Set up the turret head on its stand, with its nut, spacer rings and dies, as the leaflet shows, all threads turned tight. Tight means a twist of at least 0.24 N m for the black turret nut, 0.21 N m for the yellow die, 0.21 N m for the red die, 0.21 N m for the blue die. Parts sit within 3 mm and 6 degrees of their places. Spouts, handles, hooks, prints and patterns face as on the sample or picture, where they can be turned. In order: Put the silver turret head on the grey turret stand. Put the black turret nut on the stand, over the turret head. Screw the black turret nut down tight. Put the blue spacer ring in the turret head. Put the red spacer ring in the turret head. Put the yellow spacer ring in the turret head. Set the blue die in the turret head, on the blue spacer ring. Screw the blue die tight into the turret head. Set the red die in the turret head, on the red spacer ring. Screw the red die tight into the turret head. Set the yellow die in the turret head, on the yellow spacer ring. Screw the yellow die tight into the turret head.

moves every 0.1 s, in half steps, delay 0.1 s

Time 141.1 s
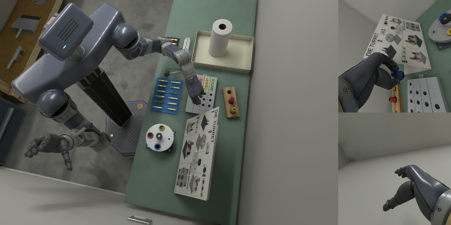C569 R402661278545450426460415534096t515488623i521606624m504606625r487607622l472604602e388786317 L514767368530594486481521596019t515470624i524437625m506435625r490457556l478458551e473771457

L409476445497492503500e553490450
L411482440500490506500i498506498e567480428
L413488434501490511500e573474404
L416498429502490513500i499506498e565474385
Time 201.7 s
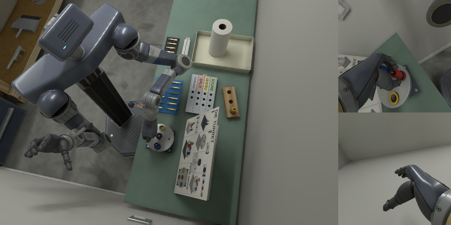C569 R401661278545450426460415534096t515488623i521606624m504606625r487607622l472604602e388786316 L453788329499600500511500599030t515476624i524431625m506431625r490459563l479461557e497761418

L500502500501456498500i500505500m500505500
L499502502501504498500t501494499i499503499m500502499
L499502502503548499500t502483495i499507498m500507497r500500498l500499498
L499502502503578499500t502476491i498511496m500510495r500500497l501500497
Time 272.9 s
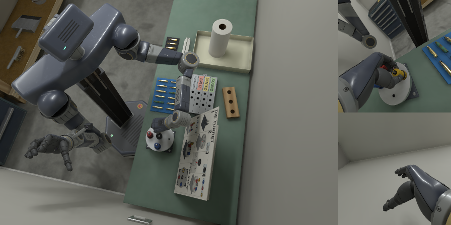C569 R402662278545450426460415534096t515488623i521606624m504606625r487607622l472604602e388786316 L469788338500600499599500485015t526467623i524435625m505440624r491459557l479459551e506740405

L496496505500538500500t488464481
L496496505500520500500t485465482m501510494r499499499
Lt483467484m501509495r500498499
Lt482468484i498522492m501508495
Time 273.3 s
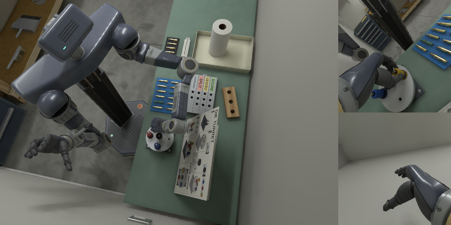C569 R401662278545450426460415534096t515488623i521606624m504606625r487607622l472604602e388786317 L469788338500600499591500458013t530466623i523434625m505442623r490458556l478458551e505737398

Lt480469484i498521492
Lt486478492i499514496m500505497
L498498506503500499500t496495499i499503499m500501499r500501500
L498498506501494498500t500501500i499499500m500499500
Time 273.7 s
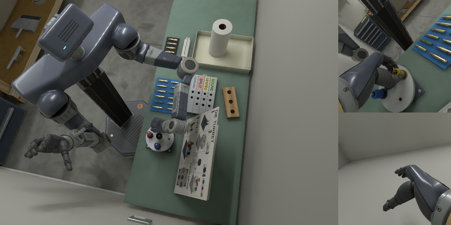C569 R402661278545450426460415534096t515488623i521606624m504606625r487607622l472604602e388786317 L469788338500600499591500458013t529466623i523434625m505442624r490457556l478458550e505737397

L498498506500490500500t501502500i499497500m500498500
L498498506500488500500t500503499i500496500m500497500
L501498504500486500500t498506500i500495500m500494500r500500501l500500501
L502496505500484500500t492510501i501495500m501489501r500502503l501503503
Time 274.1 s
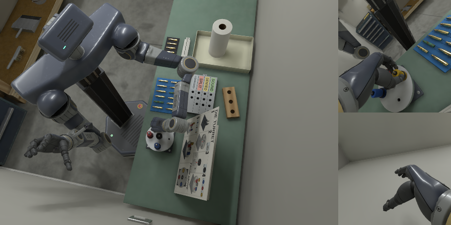C569 R401661278545450426460415534096t515488623i521606624m504606625r487607622l472604602e388786317 L468788338500600500593500464020t530470623i523431625m504439624r490458556l478458550e505738400

L501486504500484500500t489507501i501498500m502490501r500502506l500501504
L499474504500486500500t490504501i501500500m501495501r500501504l501502504
L497456501500480500500t494501500l500501505
L498440499500472500500t497500500r500500502e511476523
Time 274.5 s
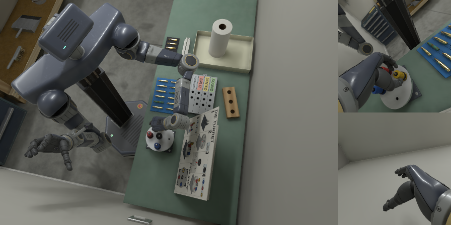C569 R402661278545450426460415534096t515488623i521606624m504606625r487607622l472604602e388786317 L469785339500600500597500475035t519478624i524428625m506428625r490460561l478460555e506738403

L499432502500468500500t498500500m501500500l500499503e512470525
L499430502500468500500r500500502l501500502e511472525
L497432501500468500500r500500502e508474520
L497440501500472500500r500500502e507474517
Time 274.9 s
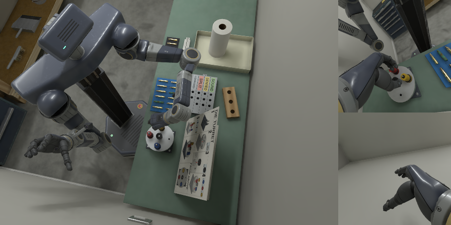C569 R402661278545450426460415534096t515488623i521606624m504606625r487607622l472604602e388786317 L469771339500600500600500498035t516479624i524428625m506429625r490460563l478461559e509732408

L499458502500480500500r500500502
L497474501500488500500r500500502
L497486501500494500500
L499496502
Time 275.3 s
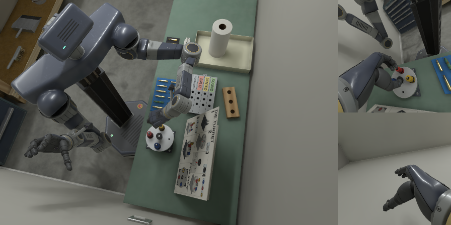C569 R401661278545450426460415534096t515488623i521606624m504606625r487607622l472604602e388786317 L469761339500600500599500515036t516479624i524428625m507429625r490460565l479461559e510728411

hold
hold
hold
hold
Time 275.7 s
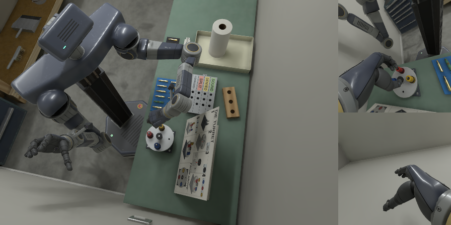C569 R402661278545450426460415534096t515488623i521606624m504606625r487607622l472604602e388786317 L469760339500600500599500516036t516479624i524428625m507429625r490460566l479461559e510728412

hold
hold
hold
hold
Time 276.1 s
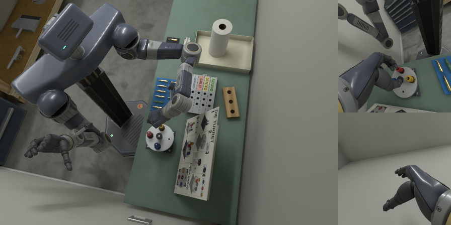C569 R402661278545450426460415534096t515488623i521606624m504606625r487607622l472604602e388786317 L469760339500600500599500516036t516479624i524428625m507429625r490460566l479461559e510728412

done
